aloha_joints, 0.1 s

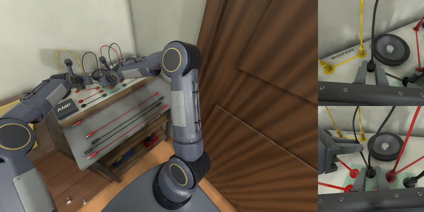R joints 1 34 7 89 -34 10 7, 681 -151 67, 75 25 -61, 31 -95 0, 21. L joints -21 61 3 52 -17 23 -6, 752 -86 66, 67 -42 -61, -53 -85 1, 17. Torso joints 297. Base. Camera 34 -48 545, 50 -39 -77, -62 -79 0
[-0.363, 1.062, 0.059, 0.911, -0.300, 0.409, -0.098, 0.15, 0.010, 0.597, 0.130, 1.545, -0.596, 0.180, 0.128, 0.19, 0.297, 0.000, 0.000, 0.000]

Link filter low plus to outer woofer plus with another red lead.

[-0.370, 1.043, 0.049, 0.929, -0.305, 0.418, -0.093, 0.23, 0.007, 0.581, 0.129, 1.560, -0.595, 0.180, 0.130, 0.23, 0.297, 0.000, 0.000, 0.000]
